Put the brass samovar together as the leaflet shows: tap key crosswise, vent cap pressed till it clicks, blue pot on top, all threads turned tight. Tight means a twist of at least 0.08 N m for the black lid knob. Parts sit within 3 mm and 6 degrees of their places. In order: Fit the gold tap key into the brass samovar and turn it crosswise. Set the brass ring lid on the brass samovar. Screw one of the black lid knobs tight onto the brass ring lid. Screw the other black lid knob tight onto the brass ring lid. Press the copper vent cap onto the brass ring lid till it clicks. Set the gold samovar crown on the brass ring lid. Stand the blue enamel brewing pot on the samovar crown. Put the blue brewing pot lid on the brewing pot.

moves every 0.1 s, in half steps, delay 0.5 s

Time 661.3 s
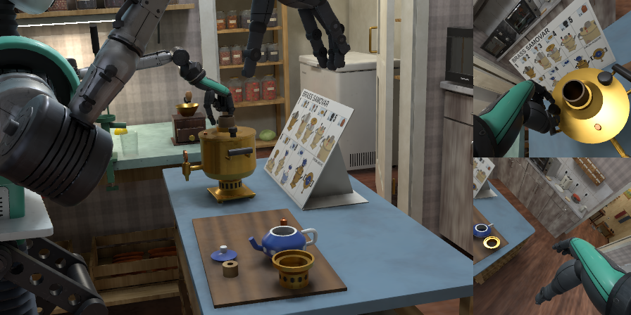C515 R519520436500600500591500541096t515488623i521606624m504606625r487607622l472604602e452536395 L487584662500600500405500470016t514473624i516429625m507456570r490458562l479459556e382542633

Lt501496500i499503500l500502503
Li500505500
Lt500495500i500506500r500500501
Lt500496500i500501500
Lt500496500
Lt500497499i501506499m500500499r500500499
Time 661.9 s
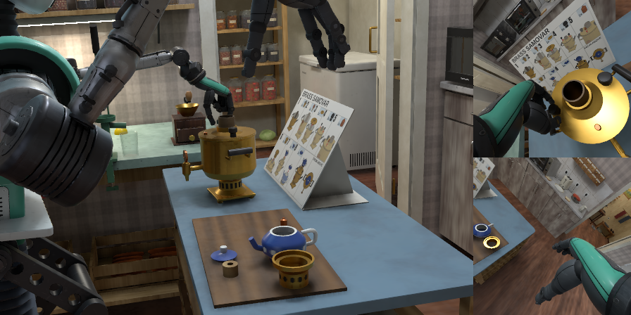C515 R519520436500600500591500541096t515488623i521606624m504606625r487607622l472604602e452536395 L487584662500600500405500470015t515474624i515431626m507457574r490460565l479460558e382542633

Lt500494498i501512497m500500497r500500497l501500498
Lt500493498
Lt500491497i501511497m500500497r500500497l501500497
Lm500500497r500500497
Lm500500497r500500497l501500497
Lm500500497r500500497
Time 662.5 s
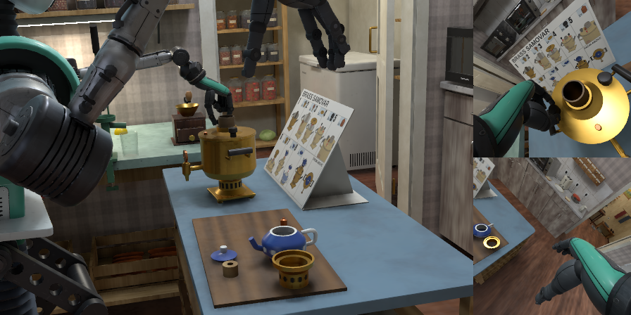C515 R519520436500600500591500541096t515488623i521606624m504606625r487607622l472604602e452536395 L487584662500600500405500470009t515469624i515434626m507457573r490460565l479461559e382542633

hold
Lm500500497r500500497l500500498
hold
Lm500500497l500499498
Lm500500497r499499499
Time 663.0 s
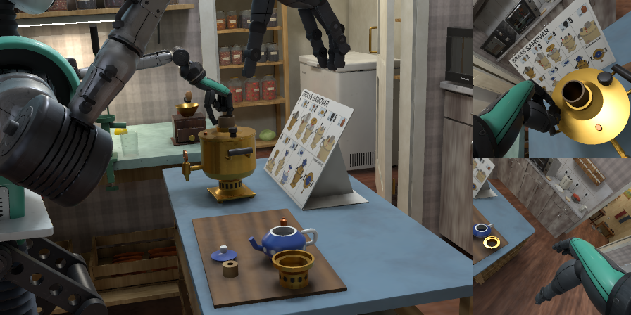C515 R519520436500600500591500541096t515488623i521606624m504606625r487607622l472604602e452536395 L487584662500600500405500470008t515469624i515435625m507456568r491460560l480461555e382542633

hold
hold
Lm500499499r500499499l500499499
hold
hold
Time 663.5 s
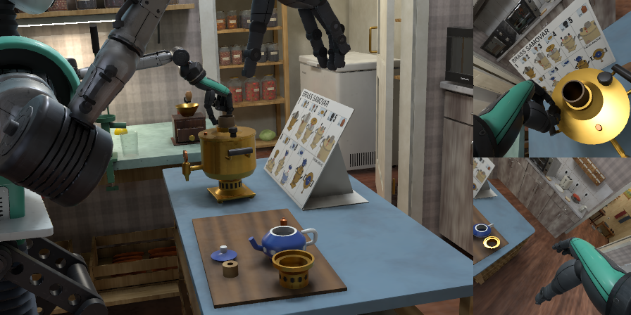C515 R519520436500600500591500541096t515488623i521606624m504606625r487607622l472604602e452536395 L487584662500600500405500470009t515469624i515435625m507456564r490460558l479460552e382542633

Lr500498499l500499499
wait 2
Lt500492498i501507498m500500501r500501501l500500501
Lt500502500i500498500m500500502r500501502l500501502
Lt500505500i500495500m500500503r500501503
Ll501501502
Lm500500502r500500502
Lm500500502l501500502
Lr500500502
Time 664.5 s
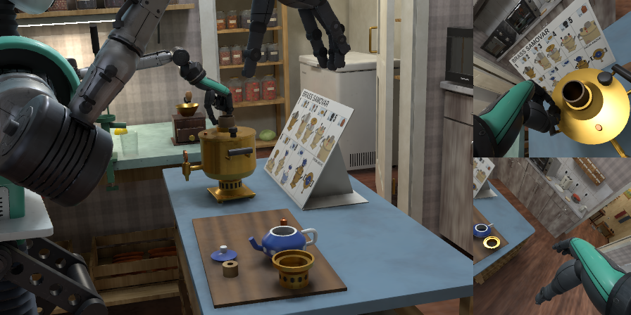C515 R519520436500600500591500541096t515488623i521606624m504606625r487607622l472604602e452536395 L487584662500600500405500470010t515470624i515434625m507456564r490458557l478459552e382542633

Lt500497500i500503500m500500502
Lt501492499i501509499l500500501
Lt501487498i501513498
Lt498488498i502512498r500501501
Lm500500501
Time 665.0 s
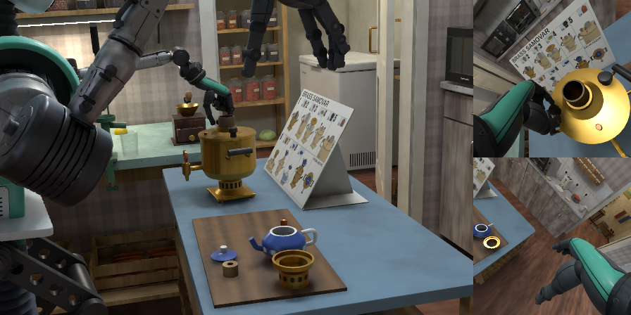C515 R519520436500600500591500541096t515488623i521606624m504606625r487607622l472604602e452536395 L487584662500600500405500470016t515474624i515430625m507456567r490458560l479460554e382542633

Lt497490497i503511497
Lt497489497i503511497
Lt497488497i504512496
L500500500t497487498i504512497l500500501
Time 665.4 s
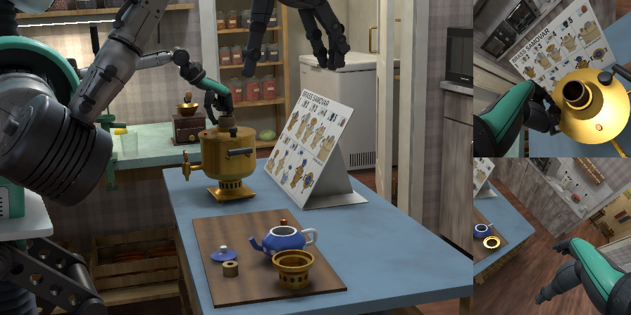C515 R519520436500600500591500541096t515488623i521606624m504606625r487607622l472604602e452536395 L487583662500600500405500470009t515469624i515435626m507456568r490459561l479460555e382542633

Lt498486498i504512497
Lt499486498i503513497
hold
Lt497498500i503502500
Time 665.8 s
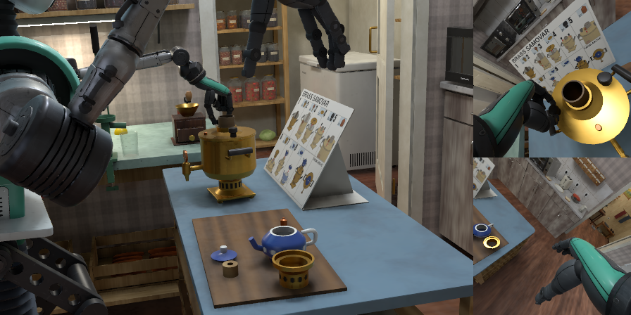C515 R519520436500600500591500541096t515488623i521606624m504606625r487607622l472604602e452536395 L487583662500600500405500470008t510469624i519436626m507456569r490459562l479460555e382542633

Lt496500500i503499500
Lt495502500i504498500
Lt499503500i502496500
Lt505506500i496494500
